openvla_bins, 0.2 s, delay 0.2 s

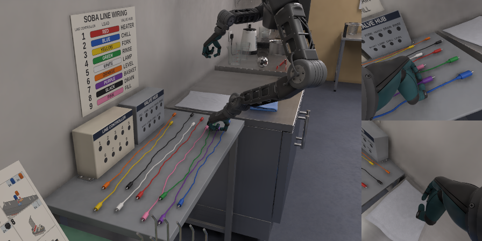R 177 -343 1880, 20 92 33, -95 11 28, 4, tips 17 33 106, 18 61 108, 6 43 74, -10 40 66. L 177 49 1616, 10 77 62, 94 13 -31, 5, tips 17 -33 106, 18 -61 108, 6 -43 74, -10 -40 66. Base. Camera 672, 0 -92 -39

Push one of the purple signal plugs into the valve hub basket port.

128 128 128 128 128 128 12 128 128 128 128 128 128 128 128 128 128 128 128 128 129 129 128 128 128 0 128 128 128 128 128 128 128 128 128 128 128 128 128 128 128
